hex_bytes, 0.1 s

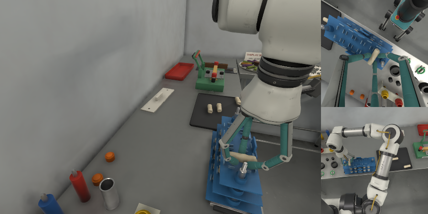R 176 287 249, 5 99 14, -32 15 -93, 21, tips 0 -18 199, 13 9 199, -14 9 199. Base. Camera 414, -1 52 86, 100 2 0

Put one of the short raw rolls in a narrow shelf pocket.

7FA7FF80C800800800F6B800800800800800800800800800800800800
